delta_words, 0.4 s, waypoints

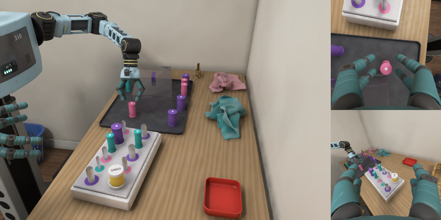R -317 359 496, 78 26 57, 54 17 -82, 112, tips 19 -66 131, 19 66 131, -19 66 131, -19 -66 131. L -155 574 1014, -3 92 -38, -100 0 9, 43, tips 19 30 131, 19 -30 131, -19 -30 131, -19 30 131. Base. Camera 682, 0 53 85, 100 1 0

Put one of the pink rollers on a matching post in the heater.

R right 0 L down 23 near 2 tipaway 0 close 1t500500500i500500500m500500500r500500500 B500500500
